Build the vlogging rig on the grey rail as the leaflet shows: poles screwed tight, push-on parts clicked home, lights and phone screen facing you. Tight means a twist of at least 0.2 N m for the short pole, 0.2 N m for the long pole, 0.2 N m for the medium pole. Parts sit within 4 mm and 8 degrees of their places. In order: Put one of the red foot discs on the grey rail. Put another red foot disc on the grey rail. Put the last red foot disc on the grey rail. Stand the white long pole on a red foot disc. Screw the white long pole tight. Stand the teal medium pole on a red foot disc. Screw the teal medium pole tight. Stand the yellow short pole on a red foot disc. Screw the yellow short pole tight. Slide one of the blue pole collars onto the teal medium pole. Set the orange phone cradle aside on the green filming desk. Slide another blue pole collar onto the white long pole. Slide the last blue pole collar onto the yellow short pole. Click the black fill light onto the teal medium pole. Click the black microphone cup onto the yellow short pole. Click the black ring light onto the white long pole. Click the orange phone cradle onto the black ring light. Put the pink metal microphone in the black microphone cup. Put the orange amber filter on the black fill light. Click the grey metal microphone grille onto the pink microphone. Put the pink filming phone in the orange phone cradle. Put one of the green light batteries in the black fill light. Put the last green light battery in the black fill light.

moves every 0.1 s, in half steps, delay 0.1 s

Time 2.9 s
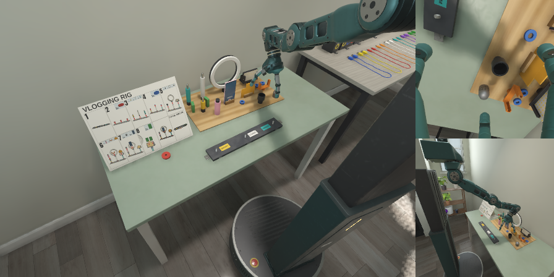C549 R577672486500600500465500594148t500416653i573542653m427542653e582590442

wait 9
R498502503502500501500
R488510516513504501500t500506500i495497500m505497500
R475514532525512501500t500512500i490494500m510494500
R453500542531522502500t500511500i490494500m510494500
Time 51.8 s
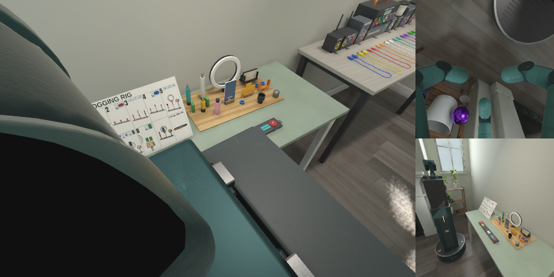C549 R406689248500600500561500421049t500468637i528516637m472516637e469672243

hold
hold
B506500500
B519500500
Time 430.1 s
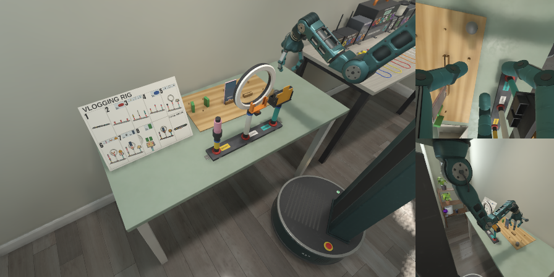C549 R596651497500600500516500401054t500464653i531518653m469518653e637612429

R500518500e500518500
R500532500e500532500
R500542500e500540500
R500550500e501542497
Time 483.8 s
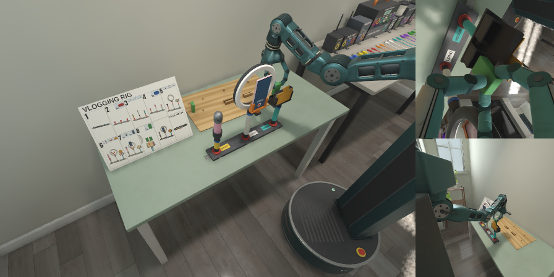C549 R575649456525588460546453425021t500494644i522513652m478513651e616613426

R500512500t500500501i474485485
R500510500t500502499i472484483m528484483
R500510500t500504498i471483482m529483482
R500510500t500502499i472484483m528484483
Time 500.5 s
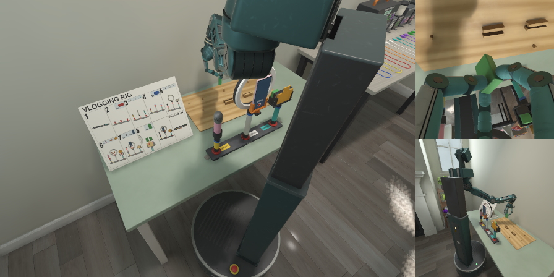C549 R515663498533591474593464492021t500495642i523513652m478512651e516613445

R587442525504524499500
R586440523504524499500
R585440519504526501500
R586440517506526500500
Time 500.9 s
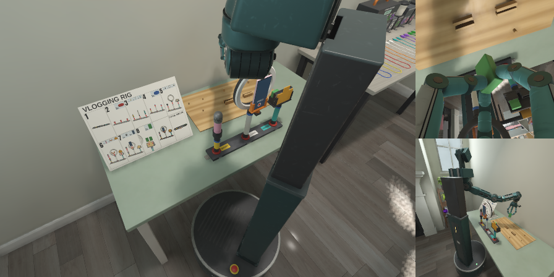C549 R534650503528592471590464473021t500495642i523513652m479512651e528604450

R586442515506524500500
R579446513506522500500
R562456508506520498500
R544468506506514498500
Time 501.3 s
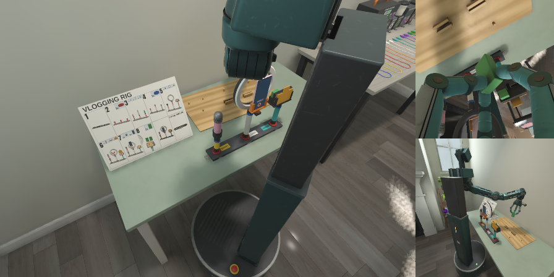C549 R552638506522593470583466456021t500495642i523513652m479512651e540594453

R522484503
R505494502
R498498501500500500500
hold
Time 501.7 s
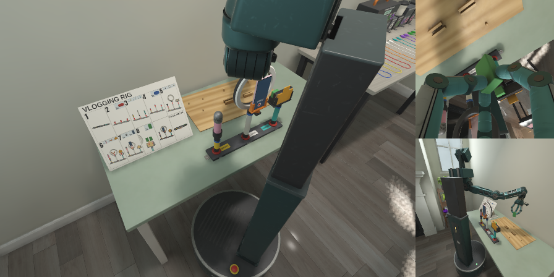C549 R556634507521593471581467452021t500495642i523513652m479512651e543590453

B499500500
B492500498
B480500493
B466500487
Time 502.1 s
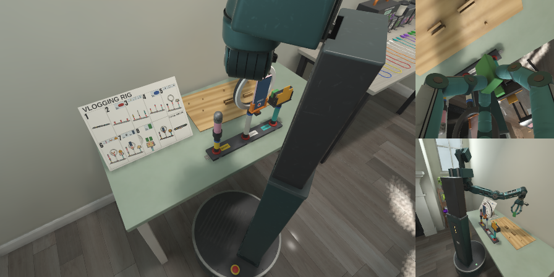C549 R557635507521593471581467452021t500495642i523513652m478512651e544590452

R511498494 B453501483
B445501480
B441501480
B441501480
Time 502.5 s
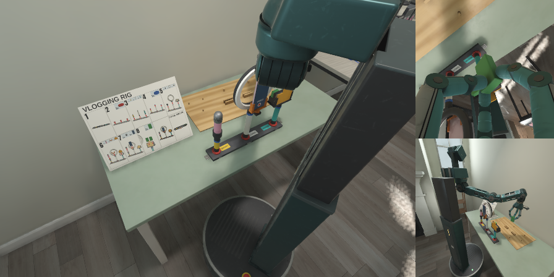C549 R584635494519593470578467448021t500495642i523513652m478512651e565590443

B445501481
B453501484
B463501488
B476501493
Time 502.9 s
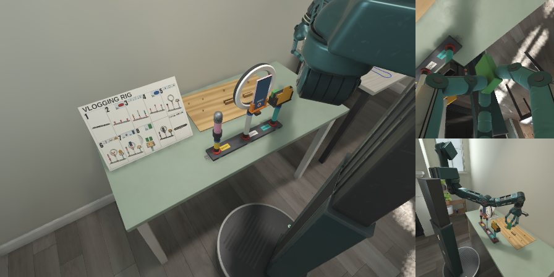C549 R612634480517594469575467443021t500495642i523513652m478512651e590590429

B489500497
B489500491
B477501474
R504500498500502500500 B464502459
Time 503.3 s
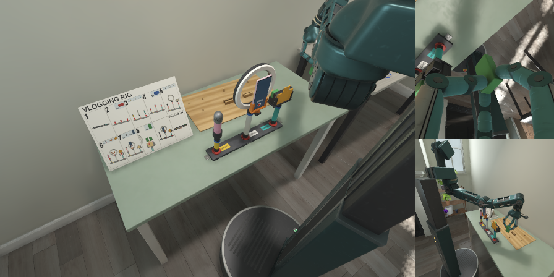C549 R619635476517593469574467441021t500495642i523513652m478512651e599590424

B461502456
B467501466
B483501483
R478500510499498498500
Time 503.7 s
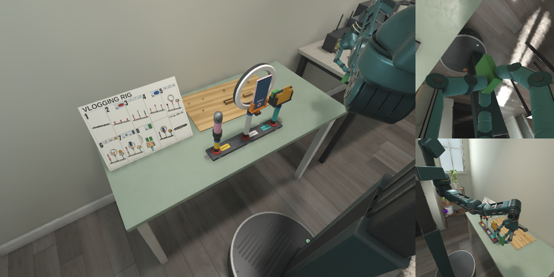C549 R652634459512594467566468432021t500495642i523513652m478512651e621590412

hold
hold
hold
hold
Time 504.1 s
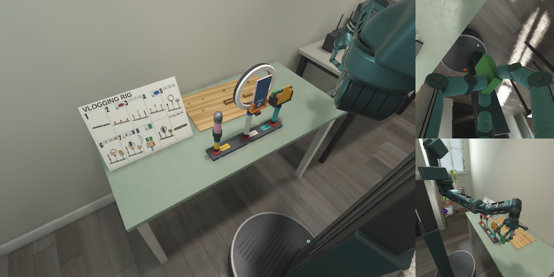C549 R646635463514593466566466433021t500495642i523513652m478512651e622590411

hold
hold
hold
hold
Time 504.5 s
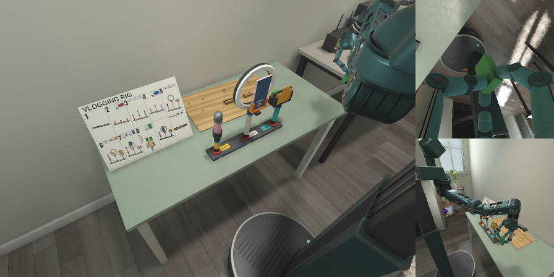C549 R649634460513594467566467433021t500495642i523513652m478512651e622590411

B500500500
hold
R498498497
R474498505500502500500
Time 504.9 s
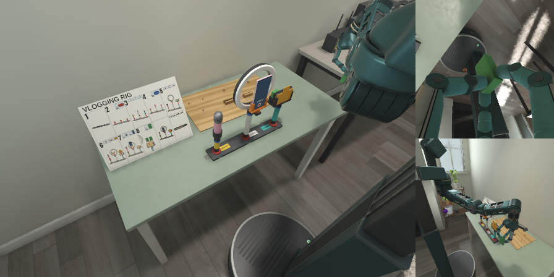C549 R649635461513594467566467433021t500495642i523513652m478512651e622590411

R450500514
R430500521500504500500
R415498521500506500500
R407498519500506500500
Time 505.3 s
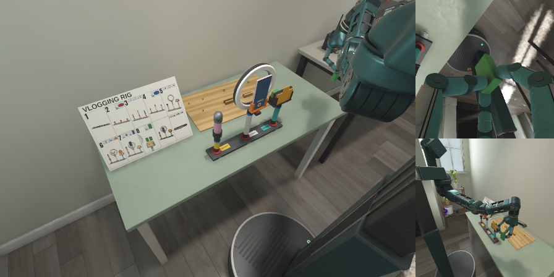C549 R636635464512594467565467431021t500495642i523513652m478512651e617594413

R403502517502508499500
R401504513501508497500
R400506509499506498500
R401508503498506501500
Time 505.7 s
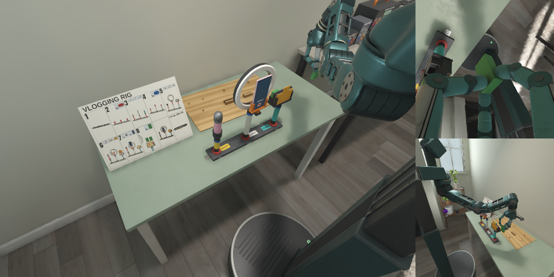C549 R615635467512593466560467428021t500495642i523513652m478512651e605600415

R402514498498506501500
R407522490500506500500
R415528484500506500500
R435534481500504500500
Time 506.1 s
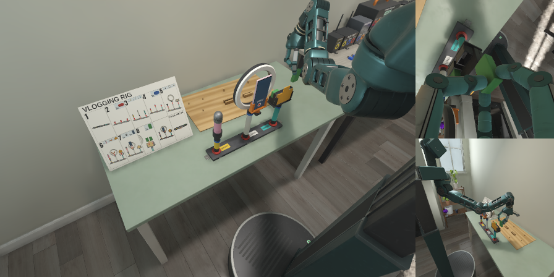C549 R594639466510593466557466425021t500495642i523513652m478512651e593607414

R457536483500502500500
R481536489500502500500
R495530496
R502516499
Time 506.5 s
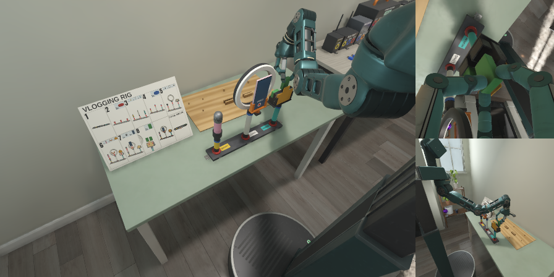C549 R586647463510593465556466424021t500495642i523513652m478512651e587615411

hold
hold
hold
hold
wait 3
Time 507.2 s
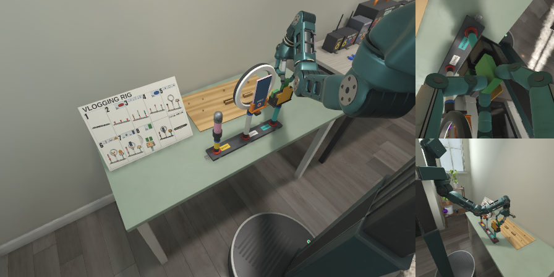C549 R586648463509593465556466424021t500495642i523513652m478512651e587616410

R499506498502500499500
R501512497503498498500
R501512497
R499512498
R500512500
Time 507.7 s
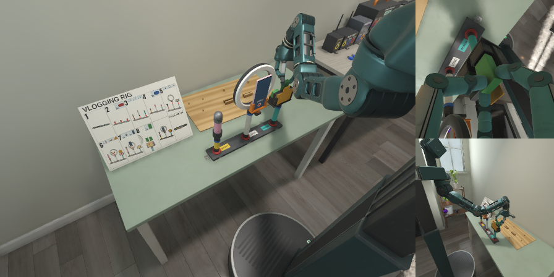C549 R586650463510594467556467424021t500495642i523513652m478512651e587617409

R500510500
hold
R500502500
hold
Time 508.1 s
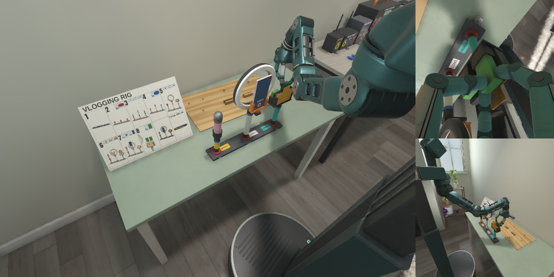C549 R586652463511594467556467424021t500495642i523513652m478512651e587618408

hold
R500512500
R500524500
R500528500
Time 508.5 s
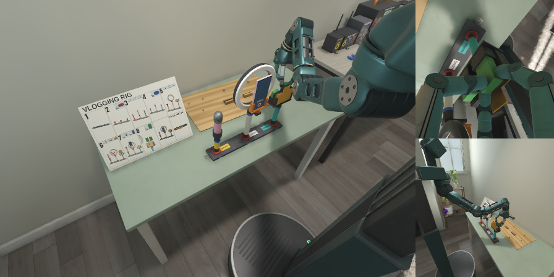C549 R586655463510594467556467424021t500495642i523513652m479512651e587619408

R501524497
R501514497
hold
hold
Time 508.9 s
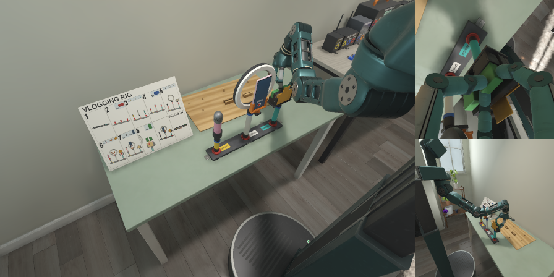C549 R586657463510594467556467424021t500495642i523513652m479512651e587620407

Rt500500501m529483482
Rt500494504i476486487m522487488
Rt500484508i491495496m507496497
Rt500478509i501501500m497502501
Rt500482506i502501500m495503501
Ri502501500m494503502
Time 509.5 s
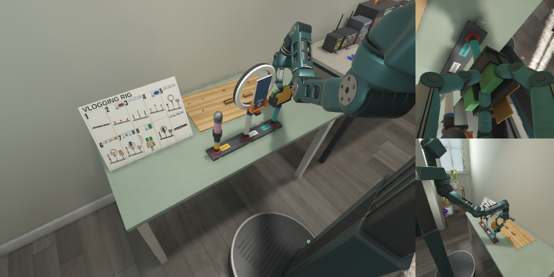C549 R586658463510594467556467424035t500477651i525515652m478513651e587620407

R502500496t500496501m494503502
R502484496
R502468496t500496500i502501500m491505502
R502458496t500491500i507504500m485509501
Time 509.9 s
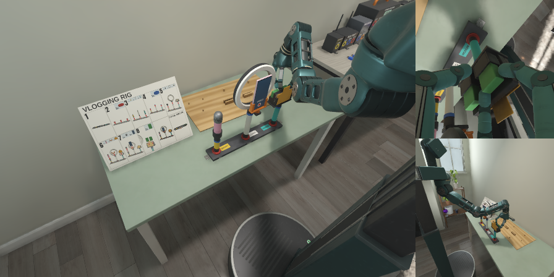C549 R586657463510594467556467424042t500470652i527515652m476514652e587620407

R502454496t500486500i511507500m479512500
R497452507t500487500i512507500
R493452519m494503500
R487450531m501499500
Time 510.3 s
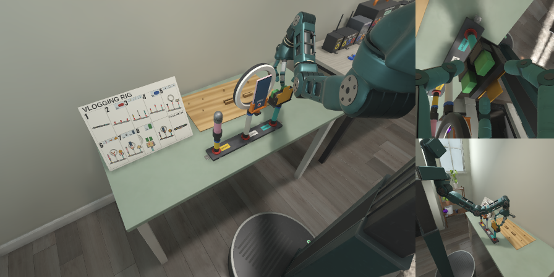C549 R586647464510594467556467424072t500457652i536521652m458524653e587616410

R486446536
R488452532
R489464524
R494480513
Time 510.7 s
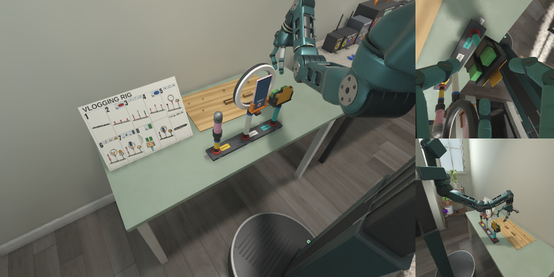C549 R584636470511594466556467424077t500454652i540523652m459524653e586604416

hold
hold
hold
hold
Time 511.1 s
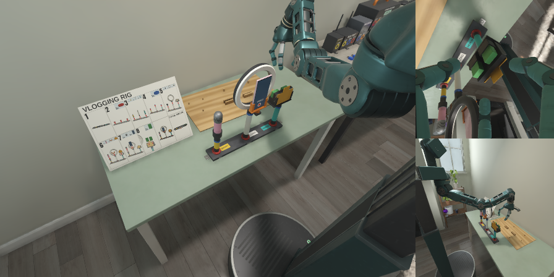C549 R583633472511594467556467424077t500454652i540523652m459524653e585601418

hold
hold
hold
hold
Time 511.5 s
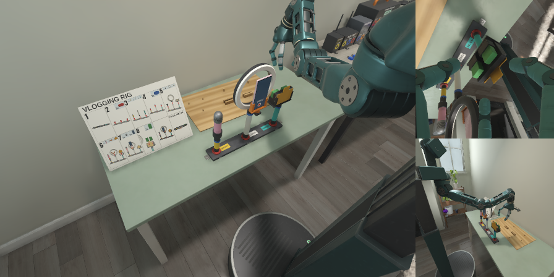C549 R583634472511594467556467424077t500454652i540523652m459524653e585601418

hold
hold
hold
hold
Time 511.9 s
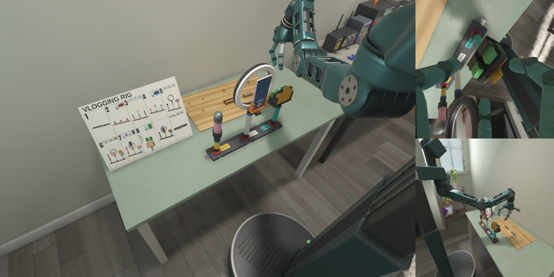C549 R583634472511594467556467424077t500454652i540523652m459524653e585601418

done
